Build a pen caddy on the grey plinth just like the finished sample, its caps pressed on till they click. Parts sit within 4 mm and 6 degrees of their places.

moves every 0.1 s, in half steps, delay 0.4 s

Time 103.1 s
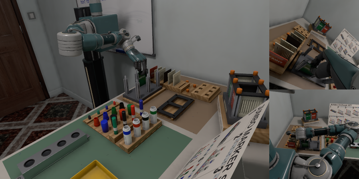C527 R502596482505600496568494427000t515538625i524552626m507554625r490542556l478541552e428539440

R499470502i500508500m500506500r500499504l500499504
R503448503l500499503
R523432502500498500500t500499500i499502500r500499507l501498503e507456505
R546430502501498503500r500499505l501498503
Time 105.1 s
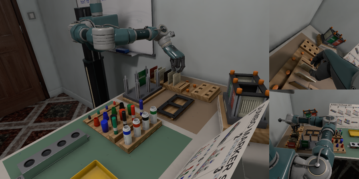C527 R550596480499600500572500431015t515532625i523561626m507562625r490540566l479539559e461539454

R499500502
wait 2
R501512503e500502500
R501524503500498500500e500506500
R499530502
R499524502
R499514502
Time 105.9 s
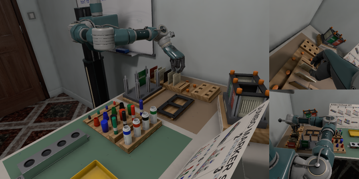C527 R550596480500600500572500431015t515532625i523561626m507562625r490540566l479539559e461539454

hold
hold
hold
Rt500506500i500493500m500495500
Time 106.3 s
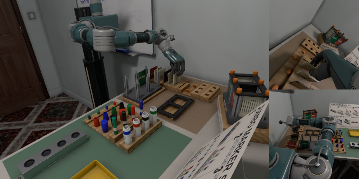C527 R550601480500600500573500432015t515532625i523561626m507562625r490540566l479539559e461541454

hold
Rt500506500i500492499m500495500
Rt500505500i500494499m500495500
Rt500505500m500495500
Rt500502499i500498499m500499499
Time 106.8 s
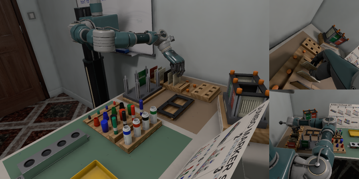C527 R550602480500600500573500432012t515533625i524560626m507561625r490540566l479539559e461541454

Rt500506498i499497499m500499499r500500499l500500499
Rt501509496i499495498m499498498r500500497l500500497
R500488504
R500470504i498494498m500496499r500500497l501500497
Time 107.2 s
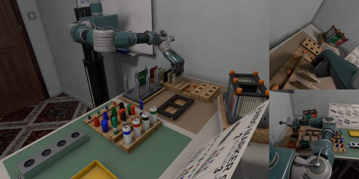C527 R550602480500600500573500432001t515538625i524553626m507555626r490540566l479539559e461541454

R499448504m500497499r500500497
R499430502l501501498
R499412502r500500497l500500498e497454501
R501396503e495444502
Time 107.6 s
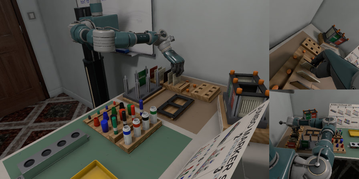C527 R550601480500600500573500432000t515539624i524553626m506554625r490540563l479539557e461541454

R491390496t501508498r500501497l500501498e487442500
R473394488498500499500e473446492
R446414473
R419446459498500499500
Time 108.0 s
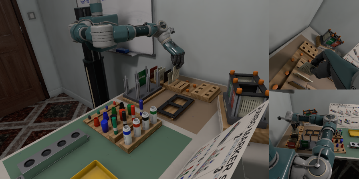C527 R550588480500600500573500432000t515539624i523552626m506554625r490540560l479540554e460535454

R402472448498500499500r500501499l500501499
R397486444496500499500
R399488445e388504462
R398488447498502499500e385502472
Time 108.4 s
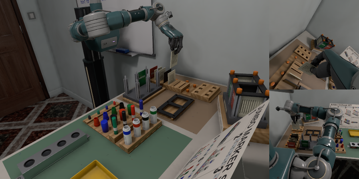C527 R545567477500600499573499432000t515539624i523553626m506554625r490541558l479541552e454523452

R399490450498502499500e382506479
R399496450498500499500
R419510459498500499500
R450530475
